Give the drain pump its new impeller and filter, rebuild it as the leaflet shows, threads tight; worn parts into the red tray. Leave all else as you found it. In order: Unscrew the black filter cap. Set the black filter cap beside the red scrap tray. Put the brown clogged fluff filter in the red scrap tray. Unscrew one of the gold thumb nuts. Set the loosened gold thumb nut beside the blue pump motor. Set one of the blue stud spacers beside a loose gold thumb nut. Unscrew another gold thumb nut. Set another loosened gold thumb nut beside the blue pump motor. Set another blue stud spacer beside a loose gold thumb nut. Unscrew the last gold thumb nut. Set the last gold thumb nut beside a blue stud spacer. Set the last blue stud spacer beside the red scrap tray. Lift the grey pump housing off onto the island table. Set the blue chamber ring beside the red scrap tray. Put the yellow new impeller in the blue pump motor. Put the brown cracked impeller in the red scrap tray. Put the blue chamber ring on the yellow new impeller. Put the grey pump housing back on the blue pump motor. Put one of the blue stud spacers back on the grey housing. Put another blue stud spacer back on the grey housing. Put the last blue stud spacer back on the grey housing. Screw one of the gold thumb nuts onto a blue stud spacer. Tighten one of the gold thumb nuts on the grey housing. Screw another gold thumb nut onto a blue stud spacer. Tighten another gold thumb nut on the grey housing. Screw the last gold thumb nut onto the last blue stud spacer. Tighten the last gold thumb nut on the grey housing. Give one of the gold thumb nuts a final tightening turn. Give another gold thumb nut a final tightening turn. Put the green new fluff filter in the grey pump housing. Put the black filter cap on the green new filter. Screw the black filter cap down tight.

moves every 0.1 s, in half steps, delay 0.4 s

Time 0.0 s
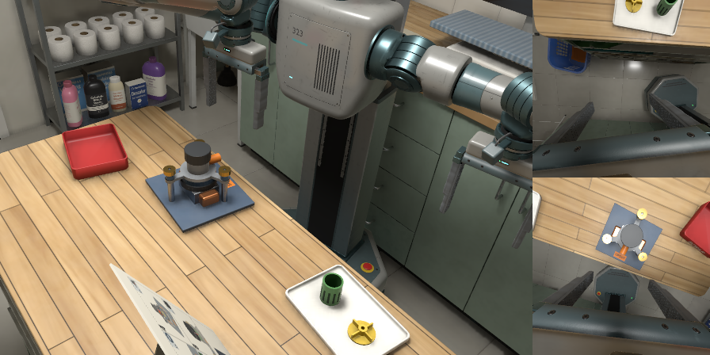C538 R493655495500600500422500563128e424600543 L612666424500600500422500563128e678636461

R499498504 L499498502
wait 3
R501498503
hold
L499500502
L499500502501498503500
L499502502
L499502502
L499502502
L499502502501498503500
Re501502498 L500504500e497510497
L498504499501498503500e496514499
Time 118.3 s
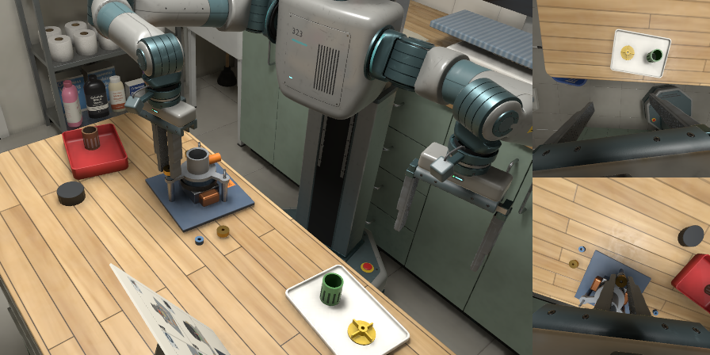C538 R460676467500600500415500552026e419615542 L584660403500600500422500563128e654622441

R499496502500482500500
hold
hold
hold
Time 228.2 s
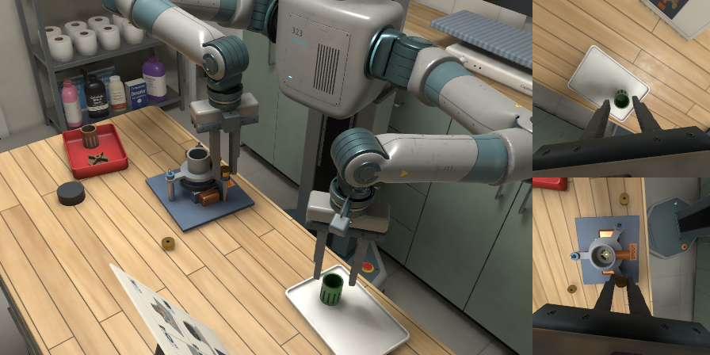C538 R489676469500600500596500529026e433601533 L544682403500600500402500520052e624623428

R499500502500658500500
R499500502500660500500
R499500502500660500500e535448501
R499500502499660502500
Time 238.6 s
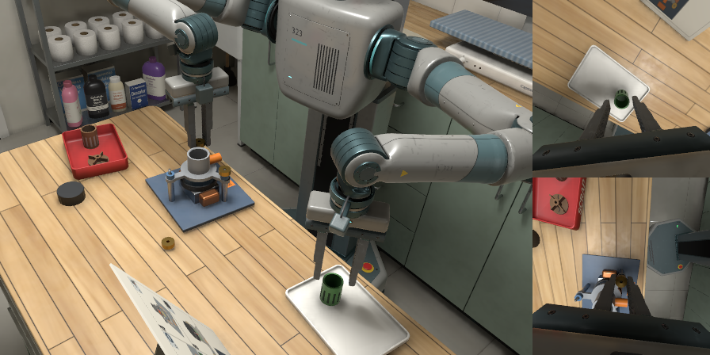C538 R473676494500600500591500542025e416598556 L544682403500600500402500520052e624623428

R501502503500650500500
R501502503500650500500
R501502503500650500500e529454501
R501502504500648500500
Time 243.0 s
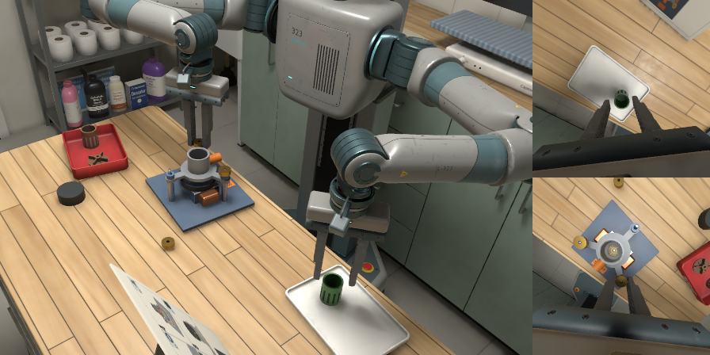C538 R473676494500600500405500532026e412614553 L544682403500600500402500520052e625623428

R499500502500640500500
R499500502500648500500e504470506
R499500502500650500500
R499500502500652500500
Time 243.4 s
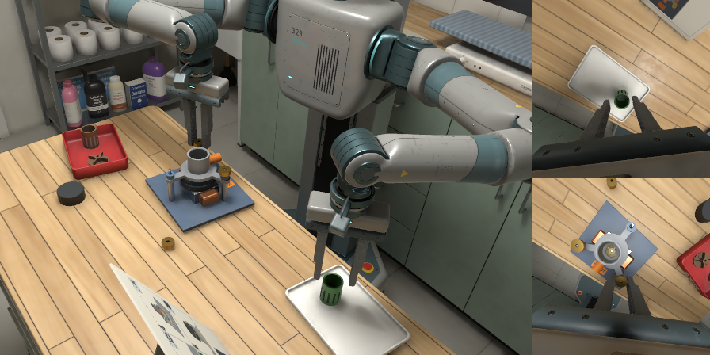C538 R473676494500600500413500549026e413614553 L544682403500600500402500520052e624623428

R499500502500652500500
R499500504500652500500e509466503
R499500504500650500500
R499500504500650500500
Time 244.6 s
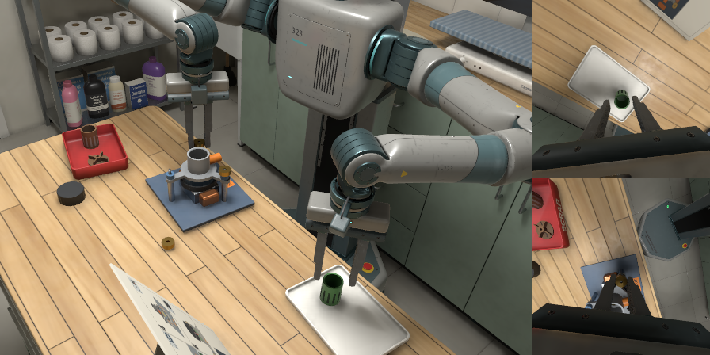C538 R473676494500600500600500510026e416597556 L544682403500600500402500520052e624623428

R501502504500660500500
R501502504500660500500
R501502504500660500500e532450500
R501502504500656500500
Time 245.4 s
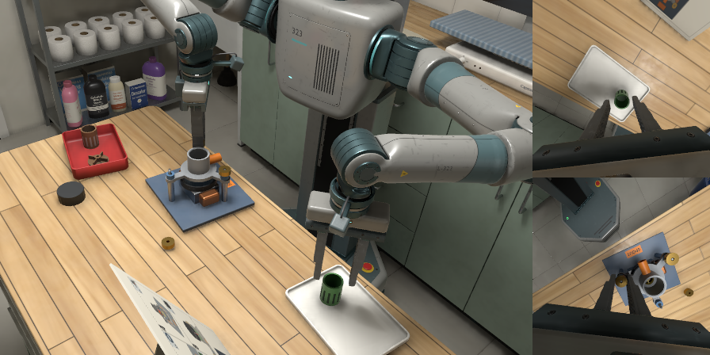C538 R473676494500600500489500401026e424582558 L544682403500600500402500520052e624623428

hold
hold
R501500503500498500510
R501500503500498500509
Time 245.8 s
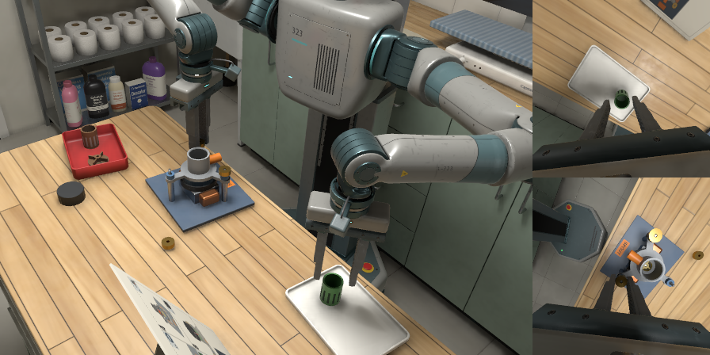C538 R473676494500600500450500414026e427576558 L544682403500600500402500520052e624623428

hold
hold
R499498504500480500500
R499500504500436500500
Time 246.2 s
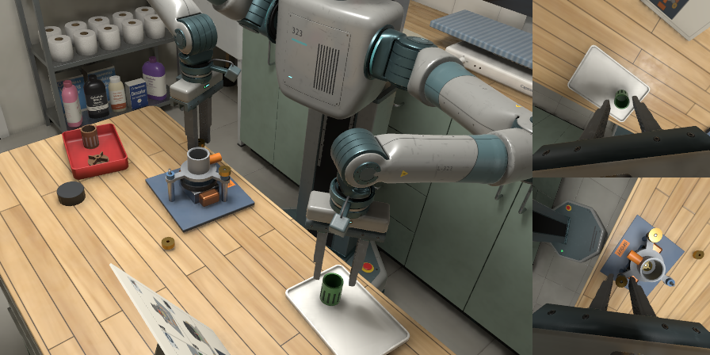C538 R473676494500600500450500414036e427576558 L544682403500600500402500520052e624623428

R499500502500388500500
R499500502500358500500
R499500502498346499500e470554494
R501500504498342499500
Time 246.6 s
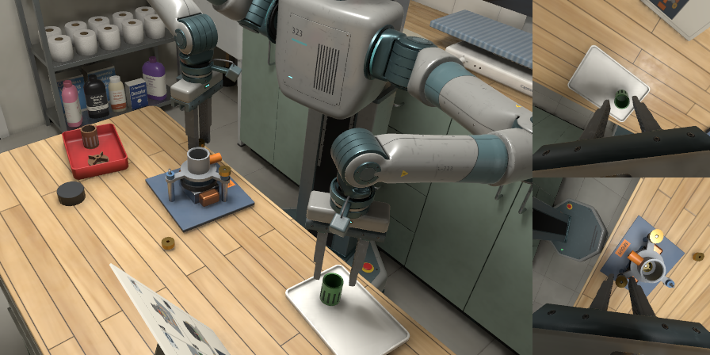C538 R473676494500600500454500411035e427576558 L544682403500600500402500520052e624623428

R501500504500342500500
R501498504500342500500
R499498502500342500500e480548491
R499498502500344500500
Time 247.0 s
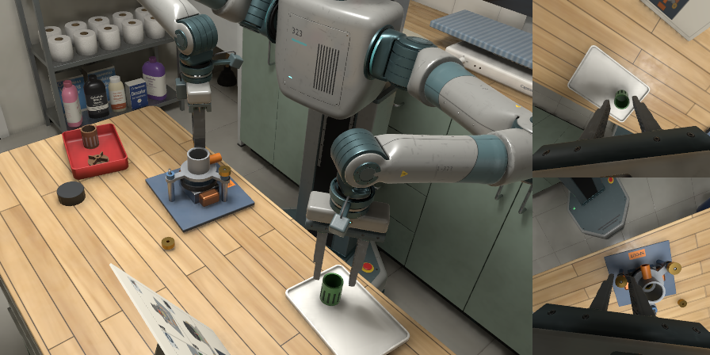C538 R473676494500600500529500404035e422584557 L544682403500600500402500520052e624623428

R499498502500346500500
R501498503500350500500e486542491
R499500502500350500500
R499500504500350500500
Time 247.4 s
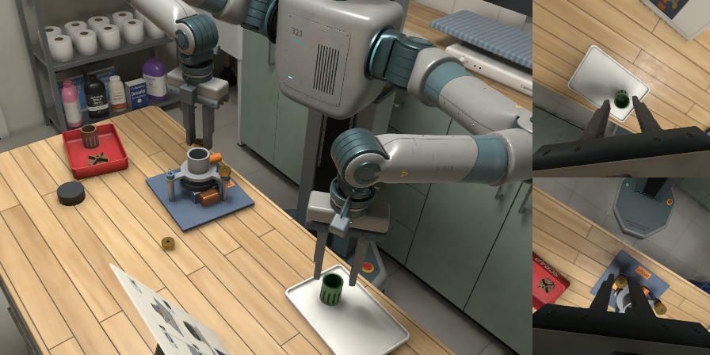C538 R473676494500600500593500463035e418592557 L544682403500600500402500520052e625623428

R499500504500350500500e487540496
R499498504500350500500
R501498503500350500500
R501498503500348500500e492536493
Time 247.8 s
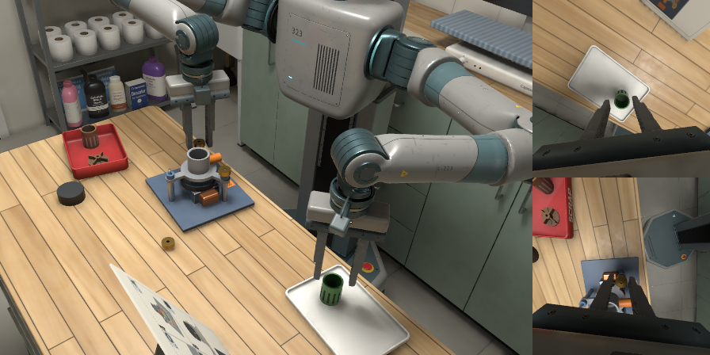C538 R473676494500600500589500546035e416598556 L544682403500600500402500520052e625623428

R501500503500348500500
R499500502500348500500
R499500504502350501500e497532491
R499498502500350500500
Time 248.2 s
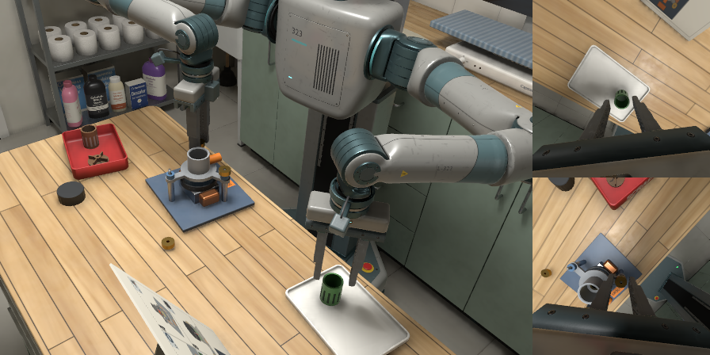C538 R473676494500600500524500597035e414605555 L544682403500600500402500520052e625623428

R499498502500350500465
R501498503500378500500
R499500504499424502500
hold
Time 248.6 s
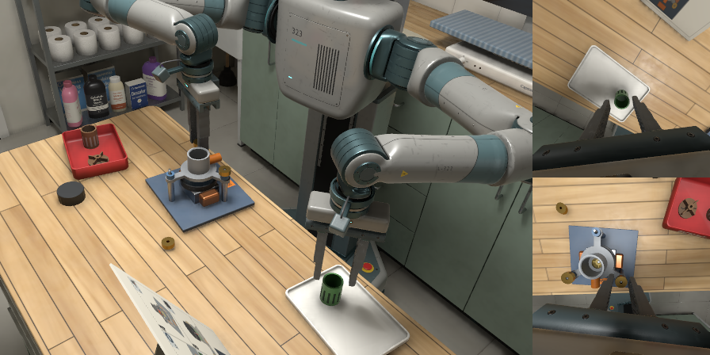C538 R473676494500600500443500582035e413610554 L544682403500600500402500520052e625623428

hold
R501500504500528500500e503492499
R501500504500576500500
R501500504500618500500
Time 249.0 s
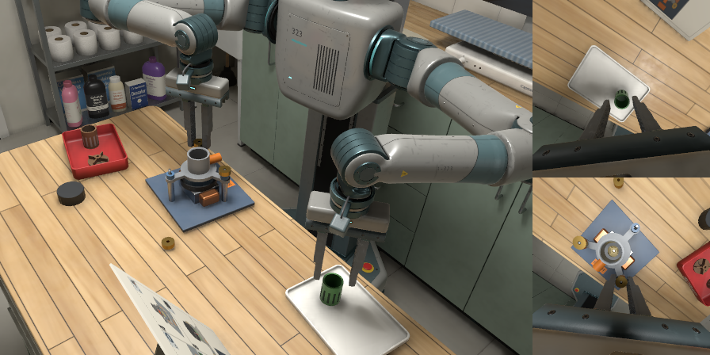C538 R473676494500600500405500532026e412615553 L544682403500600500402500520052e625623428

R501500504500642500500e506474502
R501500504500650500500
R501500504500650500500e507466504
R501500504500650500500
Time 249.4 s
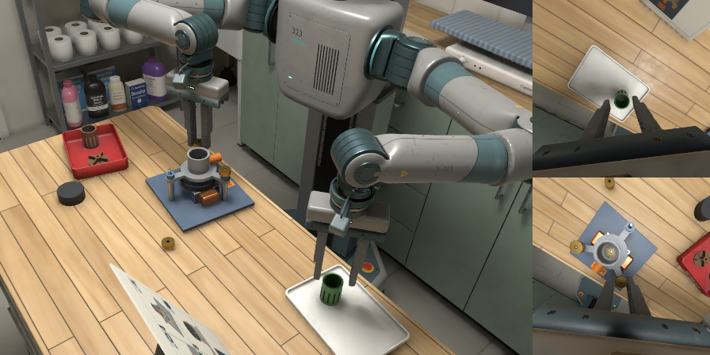C538 R473676494500600500414500551026e412614553 L544682403500600500402500520052e624623428

R501500504500650500500
R501500504500652500500e507470504
R501500503500652500500
R501500503500652500500e511462504
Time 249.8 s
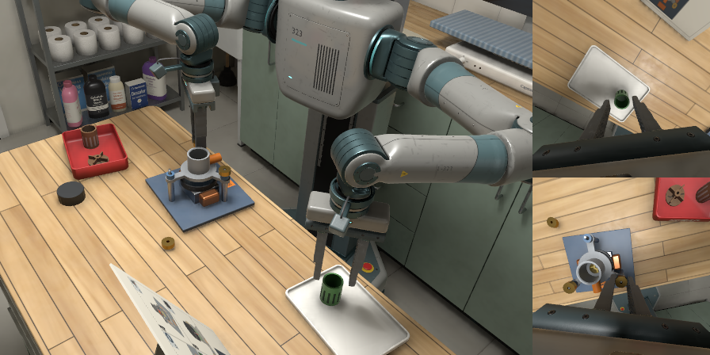C538 R473676494500600500480500598026e413609554 L544682403500600500402500520052e625623428

R501500503500652500500
R501500503500650500500
R499500504498650499500
R499500504498652499500e513464506
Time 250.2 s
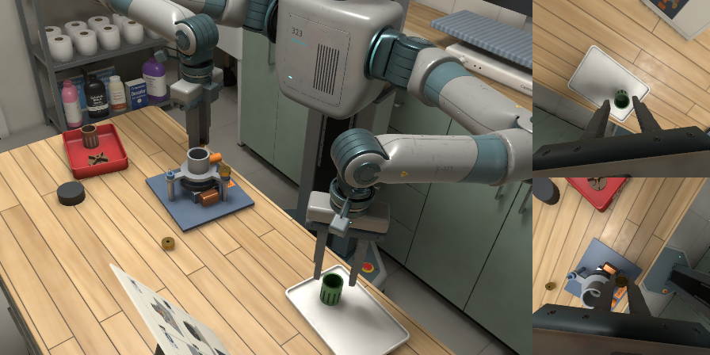C538 R473676494500600500560500580026e415603555 L544682403500600500402500520052e625623428

R499500504500654500500
R499500504500656500500
R499500504500658500500e522456503
R499500502500658500500
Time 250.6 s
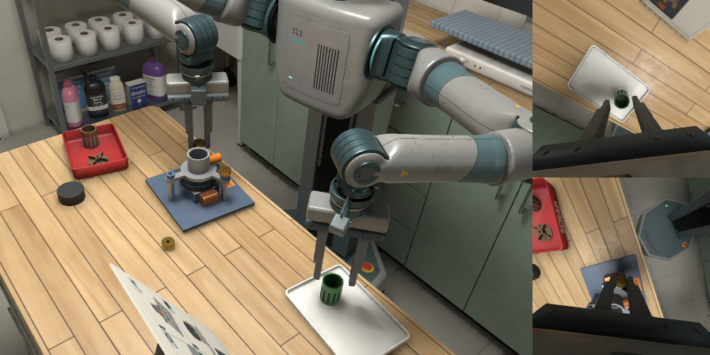C538 R473676494500600500600500507026e416597556 L544682403500600500402500520052e624623428

R499500504500658500500
R499500504500658500500
R499500504500658500500e532450500
R499500504500654500500
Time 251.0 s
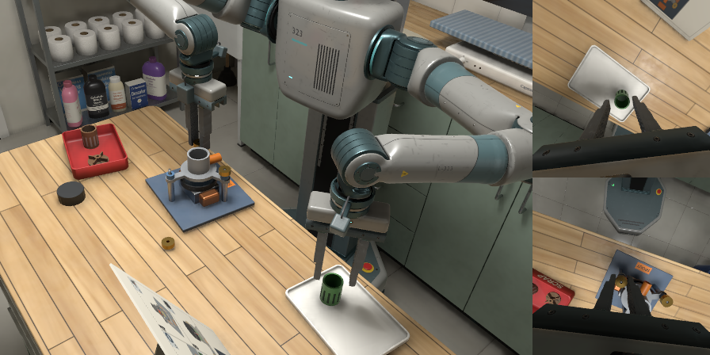C538 R473676494500600500569500428026e419591557 L544682403500600500402500520052e625623428

R499500504499614502500
R499500504499566502500
hold
hold
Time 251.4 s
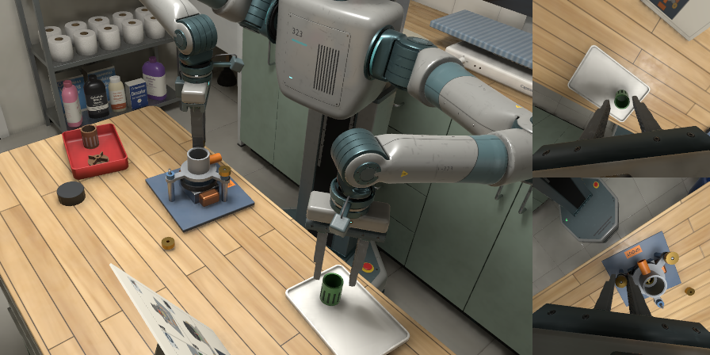C538 R473676494501600500487500401026e423583558 L544682403500600500402500520052e624623428

hold
hold
R499500504500498500510
R499500504500498500509
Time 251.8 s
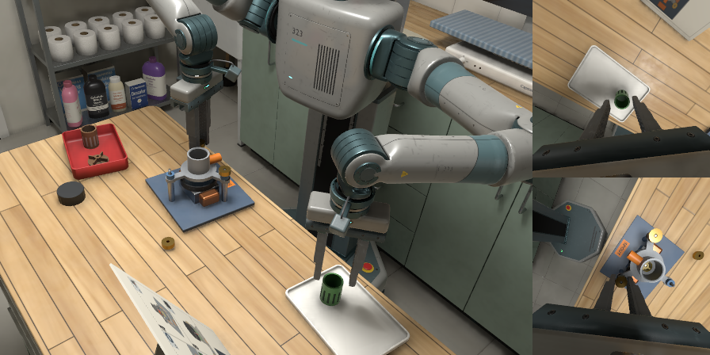C538 R473676494500600500449500414026e427577558 L544682403500600500402500520052e624623428

hold
hold
R501498503500478500500
R501498503500432500500
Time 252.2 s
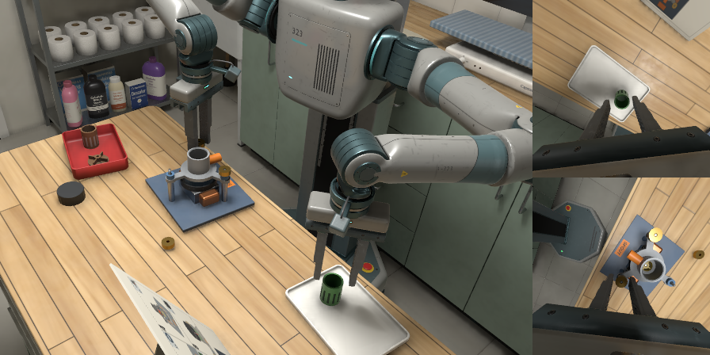C538 R473677494500600500449500414036e427577558 L544682403500600500402500520052e624623428

R501498503500384500500
R499498502500356500500
R499498502500344500500e471552492
R499498502500342500500
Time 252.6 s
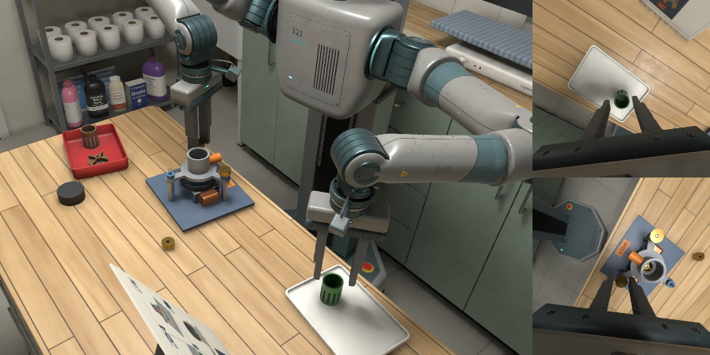C538 R473677494500600500454500411035e427577558 L544682403500600500402500520052e624623428

R499498502498342499500
R499500502498342499500
R499500504498342499500e481546494
R499500504500344500500
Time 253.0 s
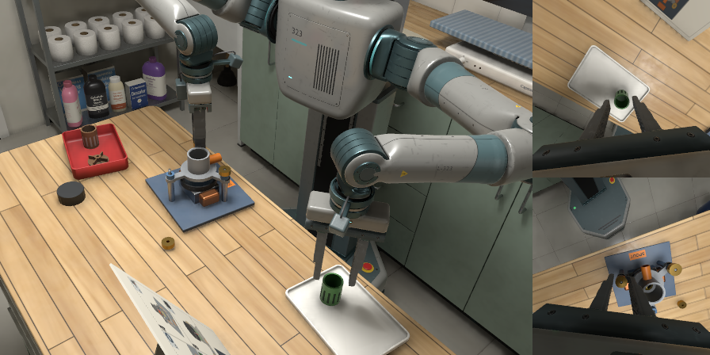C538 R473677494500600501531500405035e422585557 L544682403500600500402500520052e624623428

R501498504500348500500
R501498503500348500500
R499498502500350500500e488542492
R499500502500348500500
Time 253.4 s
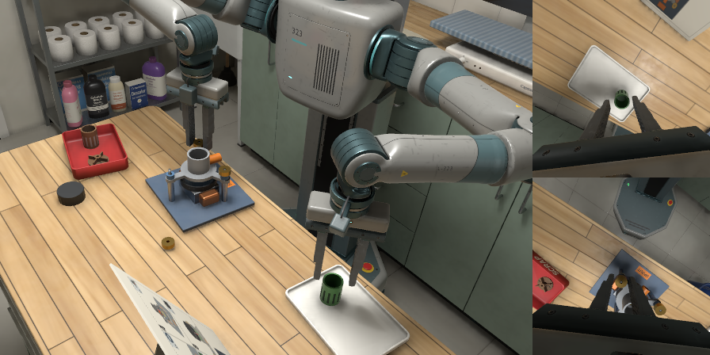C538 R473677494500600500593500464035e418593557 L544682403500600500402500520052e625623428

R499500502500350500500
R501498503500350500500e490536492
R501498504500350500500
R501498504500348500500
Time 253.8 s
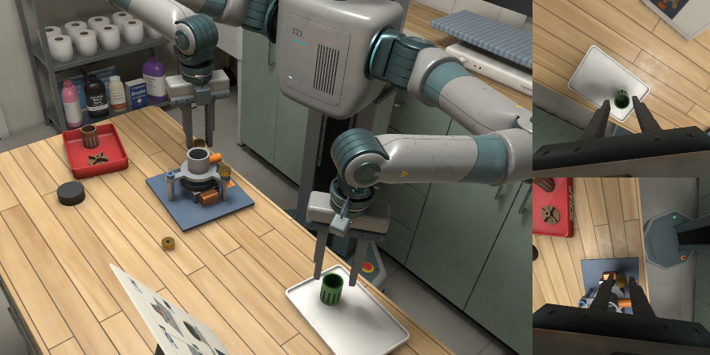C538 R473676494500600500588500547035e416599556 L544682403500600500402500520052e625623428

R499500504500348500500e494534494
R499500502500348500500
R499500502500350500500
R501498503500350500500
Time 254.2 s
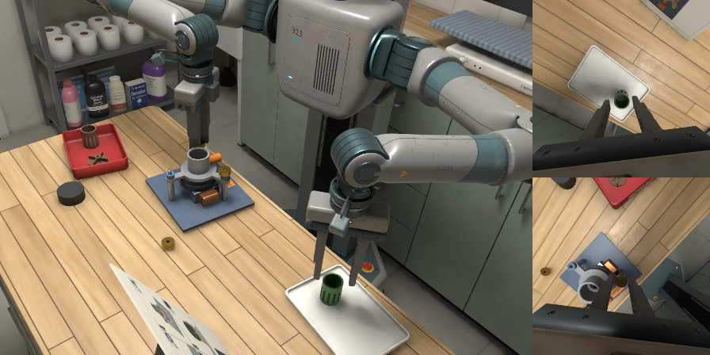C538 R473676494500600500522500597035e414605555 L544682403500600500402500520052e624623428

R501498503500350500465e496530492
R499498502500382500500
R499498502500428500500
hold
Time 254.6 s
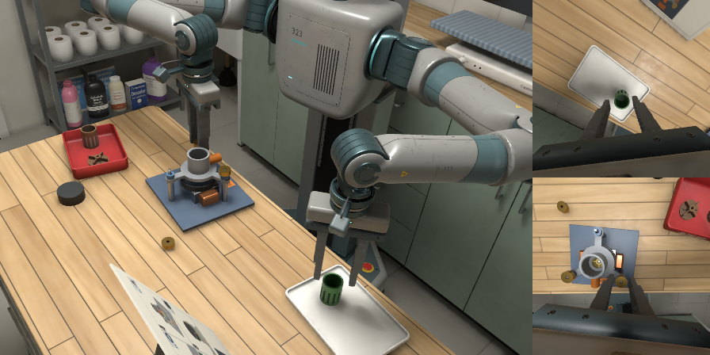C538 R473677494500600500441500581035e413610554 L544682403500600500402500520052e625623428

R499498502500494500500
R499498502500534500500
R499500502500580500500
R501500503500622500500e503478503
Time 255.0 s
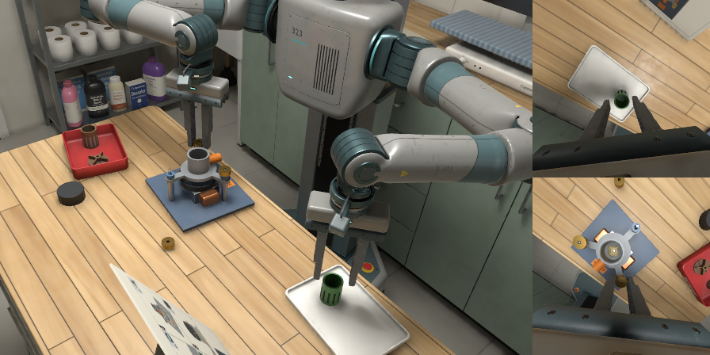C538 R473676494500600500405500532026e412614553 L544682403500600500402500520052e625623428

R499500502500642500500
R499500502500650500500
R499500502500650500500e507468504
R499500502500652500500
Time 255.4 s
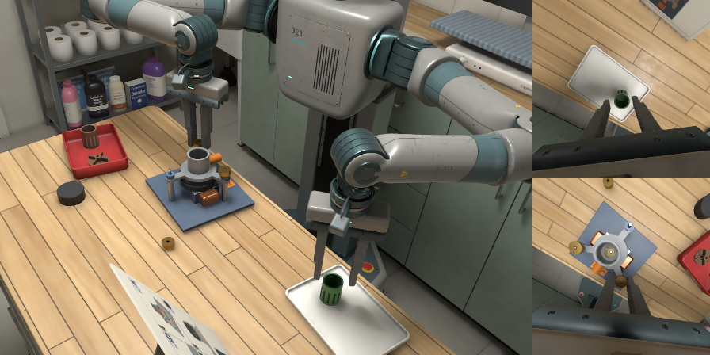C538 R473676494500600500415500552026e412614553 L544682403500600500402500520052e625623428

R499500502500652500500
R499500502500652500500
R499500504500650500500e509468503
R501500504500650500500
